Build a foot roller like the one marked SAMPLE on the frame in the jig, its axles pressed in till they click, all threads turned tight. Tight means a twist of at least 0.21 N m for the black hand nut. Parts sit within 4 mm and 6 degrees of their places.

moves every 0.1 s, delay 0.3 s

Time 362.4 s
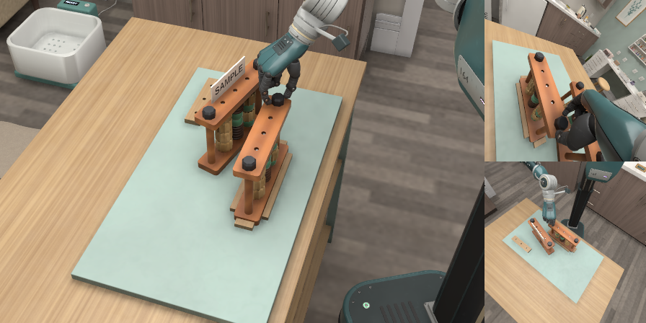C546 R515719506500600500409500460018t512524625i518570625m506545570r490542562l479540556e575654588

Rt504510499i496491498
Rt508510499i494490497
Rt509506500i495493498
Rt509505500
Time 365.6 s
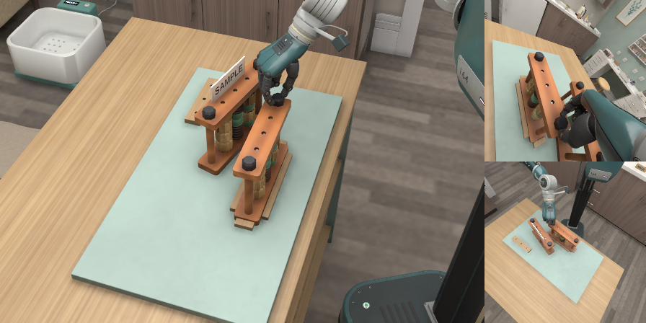C546 R515719506500600500409500460011t510528625i519564625m506545570r490542562l479540556e575654588

Rt502496500i499505500
Rt499497499i500504499
Rt492499499i507501499
Rt485503500i513497500
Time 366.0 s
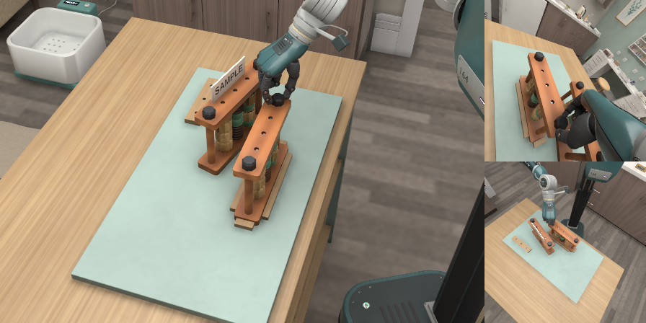C546 R515719506500600500409500460015t515526625i515567626m506545570r490542562l479540556e575654588

Rt484507500i516493500
Rt489509500i510492500
Rt498510500i502491499
Rt506511499i496490498
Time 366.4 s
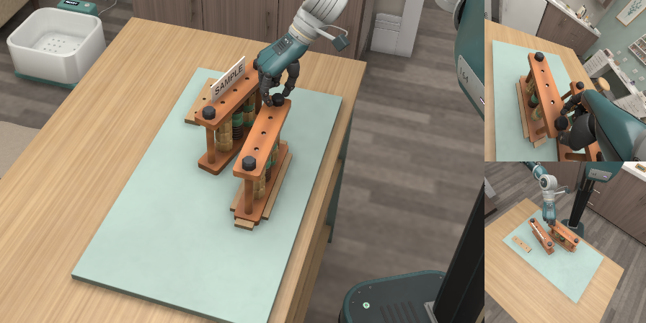C546 R515719506500600500409500460016t505525625i525568625m506545570r490542562l479540556e575654588

Rt509511499i494490498
Rt509506500i495493499
Rt510505500i495494498
Rt510504499i494494497
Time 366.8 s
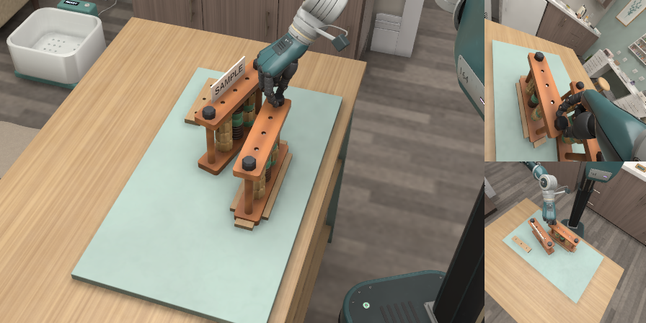C546 R515719506500600500408500460001t499535625i530559625m506545570r490542562l479540556e575654588

Rt511505499i493494497
Rt512506498i493494497
Rt512507498i493493497
Rt512508497i494493497
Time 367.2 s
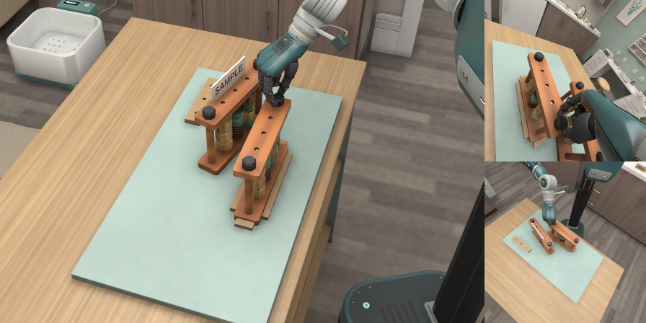C546 R515719506500600500409500460005t502532625i527561625m506545570r490542562l479540556e575654588

Rt510510497i495492497
Rt509511497i498491498
Rt504499500i498502500
Rt503496499i499505500
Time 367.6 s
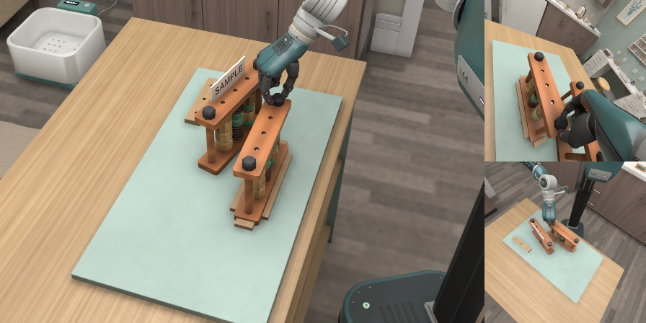C546 R515719506500600500409500460011t511528625i518565625m506545570r490542562l479540556e575654588

Rt501496500
Rt495498500i504503500
Rt487501500i511499500
Rt483506500i515494500
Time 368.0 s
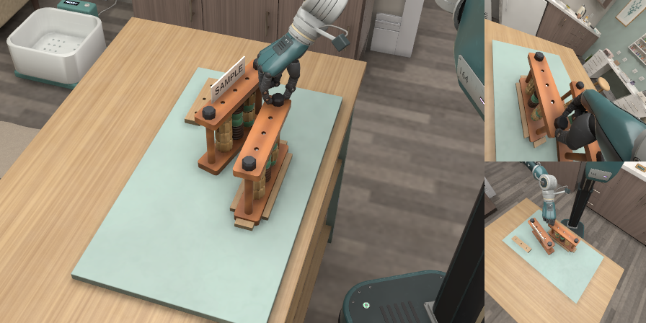C546 R515719506500600500409500460016t516525624i515568625m506545570r490542562l479540556e575654588

Rt486508500i513492500
Rt495509500i506492500
Rt504510500i498491499
Rt509511499i494489497
